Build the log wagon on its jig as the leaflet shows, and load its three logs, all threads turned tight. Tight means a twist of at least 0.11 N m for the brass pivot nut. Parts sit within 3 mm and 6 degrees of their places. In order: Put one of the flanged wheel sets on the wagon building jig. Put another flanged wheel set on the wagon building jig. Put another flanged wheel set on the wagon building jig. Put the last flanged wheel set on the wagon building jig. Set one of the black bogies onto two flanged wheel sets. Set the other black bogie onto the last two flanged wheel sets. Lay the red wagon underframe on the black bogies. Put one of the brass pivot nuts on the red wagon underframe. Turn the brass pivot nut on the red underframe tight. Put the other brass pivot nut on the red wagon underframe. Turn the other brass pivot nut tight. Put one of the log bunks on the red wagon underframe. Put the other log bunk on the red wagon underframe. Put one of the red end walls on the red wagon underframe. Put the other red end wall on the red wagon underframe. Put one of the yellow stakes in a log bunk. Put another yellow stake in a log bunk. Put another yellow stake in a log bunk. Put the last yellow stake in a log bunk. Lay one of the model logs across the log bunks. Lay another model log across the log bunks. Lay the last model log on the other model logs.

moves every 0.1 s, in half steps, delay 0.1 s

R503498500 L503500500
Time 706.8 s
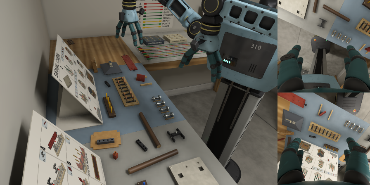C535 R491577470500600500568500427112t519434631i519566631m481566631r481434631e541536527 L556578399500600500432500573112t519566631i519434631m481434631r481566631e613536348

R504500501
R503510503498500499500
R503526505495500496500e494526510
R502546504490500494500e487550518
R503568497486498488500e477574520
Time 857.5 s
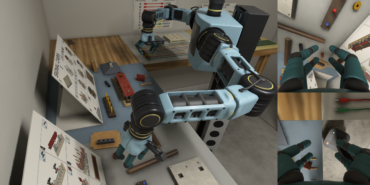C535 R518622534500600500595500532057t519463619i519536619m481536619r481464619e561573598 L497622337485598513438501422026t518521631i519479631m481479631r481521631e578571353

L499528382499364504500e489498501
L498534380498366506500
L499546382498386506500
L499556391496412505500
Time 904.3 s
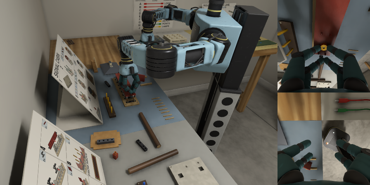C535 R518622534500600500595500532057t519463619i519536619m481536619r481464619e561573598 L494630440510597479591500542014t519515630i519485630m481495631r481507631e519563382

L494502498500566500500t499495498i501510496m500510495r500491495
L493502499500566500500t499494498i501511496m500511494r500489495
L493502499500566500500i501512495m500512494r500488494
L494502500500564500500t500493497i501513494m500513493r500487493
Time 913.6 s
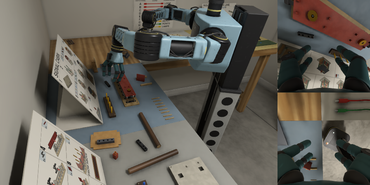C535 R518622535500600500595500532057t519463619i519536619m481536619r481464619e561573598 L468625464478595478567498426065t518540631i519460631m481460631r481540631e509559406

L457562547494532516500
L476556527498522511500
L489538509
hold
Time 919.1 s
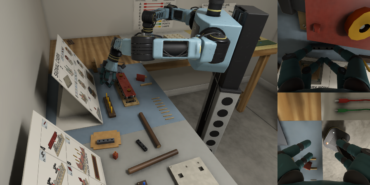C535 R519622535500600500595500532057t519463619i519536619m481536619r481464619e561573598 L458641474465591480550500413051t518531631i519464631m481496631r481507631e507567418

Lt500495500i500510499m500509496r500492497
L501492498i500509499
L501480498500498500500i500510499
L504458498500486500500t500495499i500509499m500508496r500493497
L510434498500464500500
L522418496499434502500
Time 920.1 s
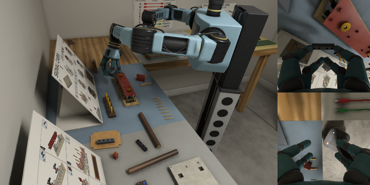C535 R518622535500600500595500532057t519463619i519536619m481536619r481464619e561573598 L465624472480591465588501453051t518532631i519464631m481496631r481508631e507561422

L595480476498376499500t500489498i500518497m500516491r500484492e503470503
L585500478498394499500i500519497e502482491
L570518481498420499500m500516491
L549522487498448499500
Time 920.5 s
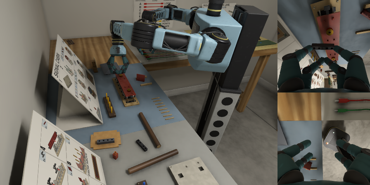C535 R519622535500600500595500532057t519463619i519536619m481536619r481464619e561573598 L480621469505592460599501516051t518531631i519465631m481497631r481508631e507557422

L529518491
hold
Lt500493499i500513498m500511494r500489495
Lt500496499i500508499m500507496r500493497
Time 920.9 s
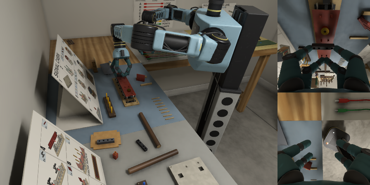C535 R518622535500600500595500532057t519463619i519536619m481536619r481464619e561573598 L484624468512591461595501532051t518531631i519465631m481497631r481508631e507558420

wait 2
L504502498
L506506500
L506510500
L506512500
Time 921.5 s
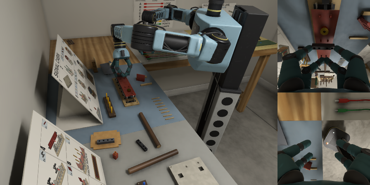C535 R518622535500600500595500532057t519463619i519536619m481536619r481464619e561573598 L485624468513591461595501532052t518532631i519465631m481496631r481508631e507558420

L506512500
L504512498
L504512498
L503512497
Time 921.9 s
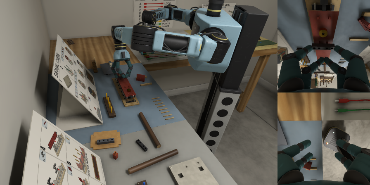C535 R518622535500600500595500532057t519463619i519536619m481536619r481464619e561573598 L485626468513591461595501532052t518532631i519465631m481496631r481508631e507559421

L501510498
L501508498
L501508498
L503508497
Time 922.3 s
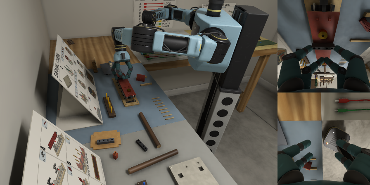C535 R518622535500600500595500532057t519463619i519536619m481536619r481464619e561573598 L485628468513591461595501532052t518532631i519465631m481496631r481508631e507560421

L503506497
L503506497
hold
L501502498t500494500i500509499m500509496r500492497
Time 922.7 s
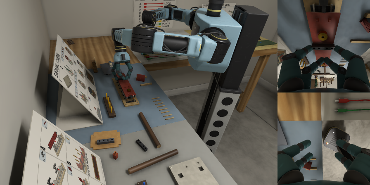C535 R519622535500600500595500532057t519463619i519536619m481536619r481464619e561573598 L485629468512591461595501532052t518532630i519464631m481496631r481508631e507561421

L501498498t500493500i500511499m500511496r500490496
hold
Lm500511495
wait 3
Lt500497500i500506500m500505498r500495498
Lt500501500i500501500m500499500r500499500
Lt500502500i500498500m500498500r500502500
Lt500504500i500496500m500496500r500504500
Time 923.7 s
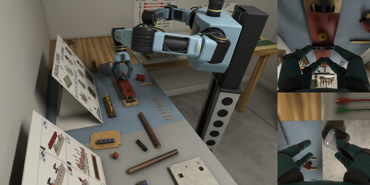C535 R519622535500600500595500532057t519463619i519536619m481536619r481464619e561573598 L485629468513591461595501532053t518533631i519464631m481496632r481508631e507561421

L503500497t500510500i500489500m500485500r500516500
Lt500514500i500485500m500469500r500530500
Lt500508500i500491500m500469500
Lt500499500i500499500m500478499r500518499
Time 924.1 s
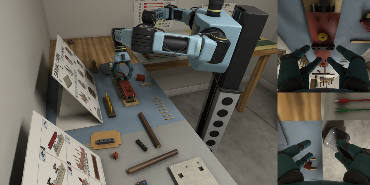C535 R518622535500600500595500532057t519463619i519536619m481536619r481464619e561573598 L485629468513591461595501532071t518542631i519455631m481482632r481522632e507561421

Lt500494500i500506500
Li500509500
hold
hold
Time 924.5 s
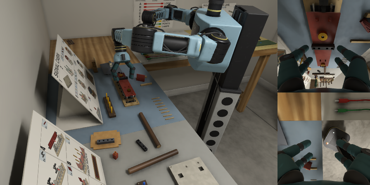C535 R518622535500600500595500532057t519463619i519536619m481536619r481464619e561573598 L485629468513591461595501532069t518541631i519456631m481461632r481539631e507561421

hold
L501498498
L501492498
L501484498
L503478497507498501500
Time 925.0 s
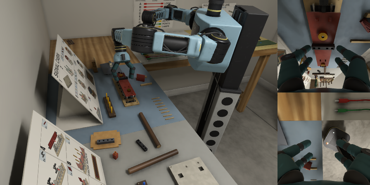C535 R518622535500600500595500532057t519463619i519536619m481536619r481464619e561573598 L485629468513591461595501532064t518540631i519460631m481461631r481540631e507560421

L503472497519498506500
L504472495535498512500
L504472493549500516500
L505474491555500519500
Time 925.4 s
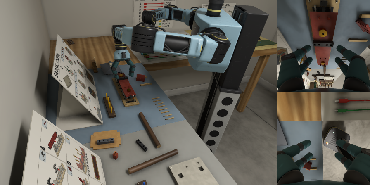C535 R518622535500600500595500532057t519463619i519536619m481536619r481464619e561573598 L485625468510594469595500532064t518540631i519460631m481460631r481540631e507558415

L504476493552500516500
L504480495538500511500
L503488497522500506500
hold
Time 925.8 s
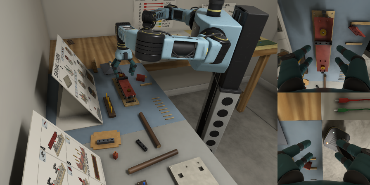C535 R519622534500600500595500532057t519463619i519536619m481536619r481464619e561573598 L485622468501600496595501532064t518540631i519460631m481460631r481540631e511558399

hold
hold
hold
L501498498
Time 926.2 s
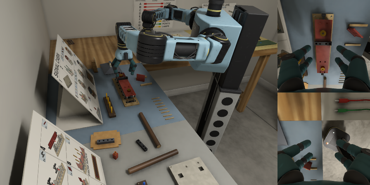C535 R518622535500600500595500532057t519463619i519536619m481536619r481464619e561573598 L485621468500600500595500532064t518540631i519460631m481460631r481540631e512558396

R501490498e498492499 L501490498e500490500
R501476498e498476499 L503474500e500474500
R501456498e498458499 L503456500e500456500
R503440500e498444499 L503440500e500442500
R503428500e498436499 L501428498e500436500
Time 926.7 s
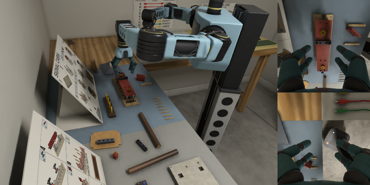C535 R518619535500600500595500532057t519463619i519536619m481536619r481464619e561570598 L485618468500600500595500532064t518540631i519460631m481460631r481540631e512555396

R503426500e498434499 L501428498e500434500
R501428498e498436499 L501428498e500436500
R501434498e498438499 L501434498e500438500
R501444498e498440499 L503442500e500440500
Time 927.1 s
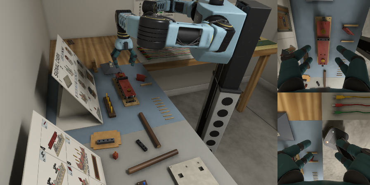C535 R518606535500600500595500532057t519463619i519536619m481536619r481464619e561557598 L485605468500600500595500532064t518540631i519460631m481460631r481540631e512542396

R503458500e500448500 L503458500e499450502
L503476500
hold
R501496498
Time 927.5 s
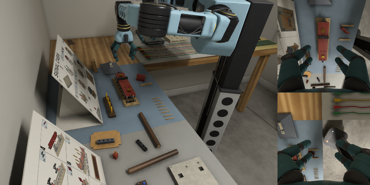C535 R518600535500600500595500532057t519463619i519536619m481536619r481464619e561551598 L485599468500600500595500532064t518540631i519460631m481460631r481540631e512536397

hold
hold
hold
L508500478t500498500i500502500m500502500r500498500
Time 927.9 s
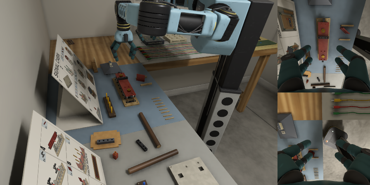C535 R518600535500600500595500532057t519463619i519536619m481536619r481464619e561551598 L485599468500600500595500532064t518540631i519460631m481460631r481540631e512535397

L512504455502498501500t500489500i500512500m500512500r500488500
L520510419t500488500
L526516388500494500500t500488500i500512500m500512500r500488500
L531522363500492500500t500488500i500513500m500513500r500488500
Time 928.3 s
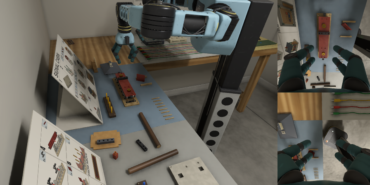C535 R518600535500600500595500532057t519463619i519536619m481536619r481464619e561551598 L487600458499600501594500533042t518528631i519470631m481471632r481529631e516536387

L534526347498488499500t500497499i500504499m500505499r500496499
L538530340500486497500t500493498i500510497m500511497r500490497
L539534338500484497500t500498499i500503499m500503499r500498499
L539536338498484499500t500494499i500508498m500508498r500492498
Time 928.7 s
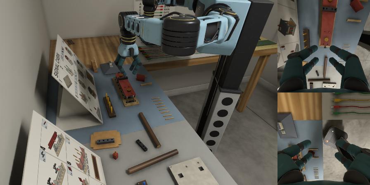C535 R518600534500600500595500532057t519463619i519536619m481536619r481464619e561551598 L492604437499600501592500539027t518521630i519479630m481480630r481521630e527539372

L539540338498484499500t500499501i500501501m500500501r500499501
L539544338498484499500t500499500i500503500m500503500r500497500
L538548340498484499500t500501501i500499502m500498502r500501502
L537554341498484499500t500497499i500503499m500504499r500497499
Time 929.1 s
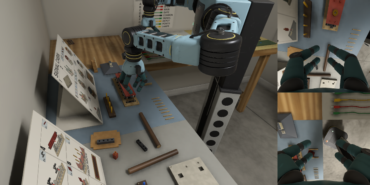C535 R518600534500600500595500532057t519463619i519536619m481536619r481464619e561551598 L498611411500600502588500547021t518519630i519482630m481483630r481518630e549544358

L537560344497484500500t500500501i500499501m500498501r500501501
Re500500500 L537568347497484500500e598516487
L536578354497484500500i500498501e579514494
L531588373497486500500
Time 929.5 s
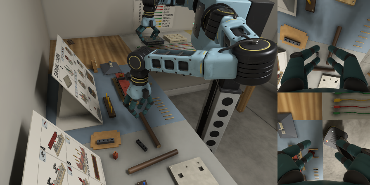C535 R518600534500600500595500532057t519463619i519536619m481536619r481464619e561551598 L503621386500600501584499554021t518519631i519482631m481482631r481518631e568547353

L525592398498490499500
L518584431497494500500
L511568459497496500500
L507542480
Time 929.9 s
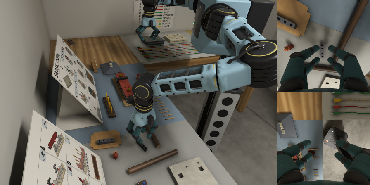C535 R518599534500600500595500532057t519463619i519536619m481536619r481464619e561551598 L506635370500600501581499559022t518519631i519481631m481481631r481519631e574548352

L504520493
hold
hold
hold
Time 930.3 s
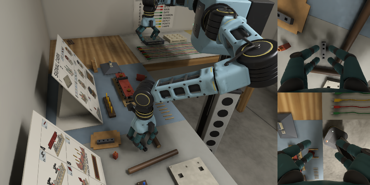C535 R518599534500600500595500532057t519463619i519536619m481536619r481464619e561551598 L507639368500600500580500560022t518519631i519481631m481481631r481519631e573548352

hold
hold
L502498504
hold
L502498504
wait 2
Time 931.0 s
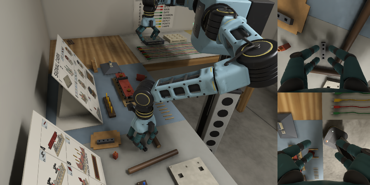C535 R518599534500600500595500532057t519463619i519536619m481536619r481464619e561551598 L507639369500600500580500560022t518519631i519481631m481481631r481519631e573548352

hold
L503508500
L501516498
L503522497
L501522498
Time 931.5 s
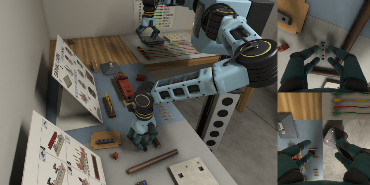C535 R518599534500600500595500532057t519463619i519536619m481536619r481464619e561551598 L507640369500600500580500560022t518519631i519481631m481481631r481519631e572548352

L501516498
hold
hold
Lt500494500i500505500m500505500r500495500
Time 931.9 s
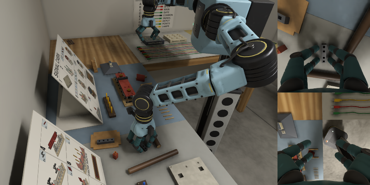C535 R518599534500600500595500532057t519463619i519536619m481536619r481464619e561551598 L507643368500600500580500560022t518519631i519481631m481481631r481519631e570548353

hold
Lt500494500i500505500r500495500
Lt500494500i500505500m500505500r500495500
Lt500494500i500505500m500505500r500495500
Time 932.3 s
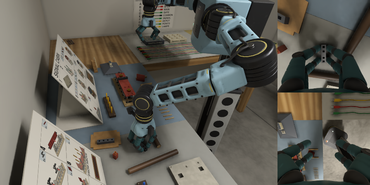C535 R518600534500600500595500532057t519463619i519536619m481536619r481464619e561551598 L507643368500600500580500560011t518513632i519486631m481486631r481514631e570548353

Lt500499499i500501500m500505500r500495500
Lt500496498i500505498m500504498r500496498
Lt500492496i500512495m500510495r500490495
Lt500488495i500517492m500515492r500484492
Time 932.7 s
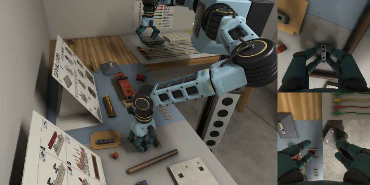C535 R518600534500600500595500532057t519463619i519536619m481536619r481464619e561551598 L507643368500600500580500560009t518512631i519487631m481488631r481512631e570548353

Li500517492m500516493
hold
hold
L503486503
L502470504
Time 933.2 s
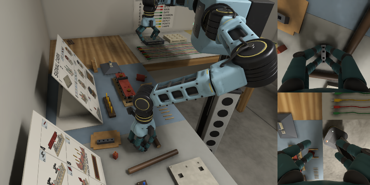C535 R518599534500600500595500532057t519463619i519536619m481536619r481464619e561551598 L507643368500600500580500560007t518511631i519488631m481488631r481511631e570548353

L497446519500496500500
L494426540500488500500
L486420578500470500500
L481422611500452500500
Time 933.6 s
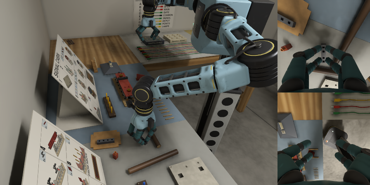C535 R518599534500600500595500532057t519463619i519536619m481536619r481464619e561551598 L506635372500600500578500562007t518511631i519488631m481488631r481511631e573548352

L473434638500438500500
L471448652500428500500
L470464660500424500500
L471474662500422500500e371490533
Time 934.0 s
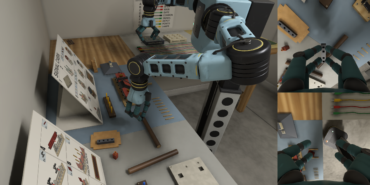C535 R518599534500600500595500532057t519463619i519536619m481536619r481464619e560551598 L501624393499600500553501585007t518511631i519488631m481488631r481511631e565547353

L471484665501422498500e360486548
L471490665502422501500e355482567
L471496665502422501500e356488581
L469502664502422501500e365490598
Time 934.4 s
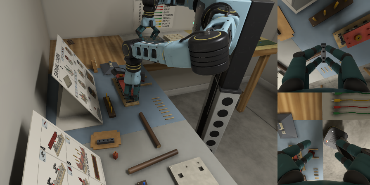C535 R518599534500600500595500532057t519463619i519536619m481536619r481464619e561550598 L496622419500600499513501599007t518511631i519488631m481488631r481511631e544545360

L472508655502430501500
L476512641502440501500
L481516611502460501500
L489518580502476501500
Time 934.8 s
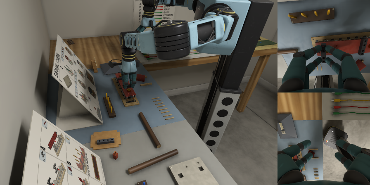C535 R518600535500600500595500532057t519463619i519536619m481536619r481464619e561551598 L492623444500600499475501597007t518511631i519488631m481488631r481511631e524544376

L492514546
hold
hold
hold
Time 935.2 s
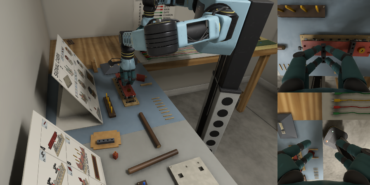C535 R518600535500600500595500532057t519463619i519536619m481536619r481464619e561551598 L490626452500600500468500595007t518511631i519488631m481488631r481511631e517546384

hold
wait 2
L503500497
hold
hold
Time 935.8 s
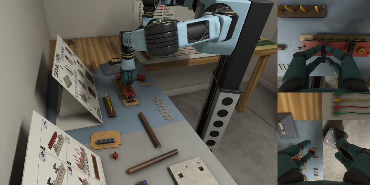C535 R518600535500600500595500532057t519463619i519536619m481536619r481464619e561551598 L490626452499600500468500595007t518511631i519488631m481488631r481511631e517546384

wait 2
L501502498
L502504501500502500500
L500508503500504500500
L500510503500506500500
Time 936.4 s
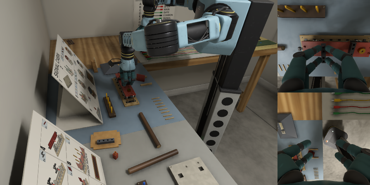C535 R518600534500600500595500532057t519463619i519536619m481536619r481464619e561551598 L490626452500600500469500595007t518511631i519488631m481488631r481511631e517546384

L500512503
L502512501
L503512500
L503510500
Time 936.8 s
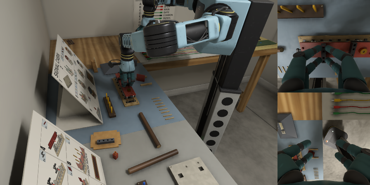C535 R518600535500600500595500532057t519463619i519536619m481536619r481464619e561551598 L490628452500600500471500596007t518511631i519488631m481488631r481511631e517547385

L501510498
L501508498
L501508498
L503506500
